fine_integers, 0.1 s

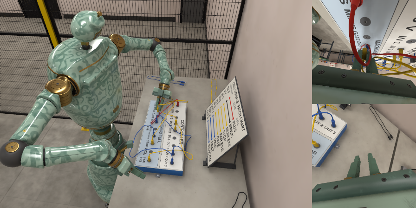R 479 -347 187, 68 18 -71, 66 -55 50, 22. L 360 137 108, -1 -71 -70, 100 -1 0, 12. Base. Camera 743 -767 1024, -30 68 -67, 92 38 -2
47865,-34670,18699,23663,13635,10895,2158,35968,13671,10826,17609,17536,-7420,1158,0,0,0

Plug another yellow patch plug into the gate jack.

47859,-34687,18689,23664,13632,10904,2158,35986,13728,10487,17599,17560,-7356,0,0,23,-3
